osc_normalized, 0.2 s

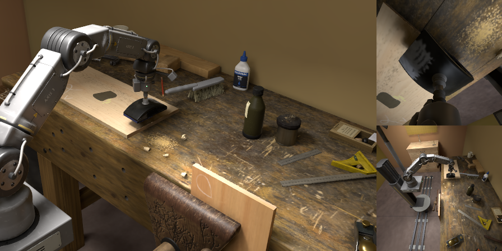R 654 112 89, 0 0 -100, -56 -83 0, 0. Base. Camera -285 -843 823, 66 54 -52, 65 -76 5

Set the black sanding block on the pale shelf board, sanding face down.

[0.022, 0.247, -0.051, 0.000, 0.000, 0.000, 1.00, 0.000, 0.000, 0.000]
